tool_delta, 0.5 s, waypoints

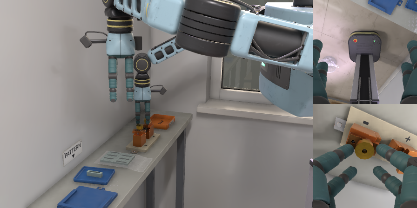R -50 533 1484, 0 100 0, 6 0 -100, 29, tips 19 -23 130, 19 23 131, -19 20 130, -19 -20 129. L -81 258 933, 0 100 0, -8 0 100, 112, tips 19 66 131, 19 -66 131, -19 -66 131, -19 66 131. Base. Camera 618, 0 30 95, 100 -1 0

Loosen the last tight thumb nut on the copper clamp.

R516482499500500659501t500499501i500501500m500504501r500497501 L500500500500500500500 B500500500
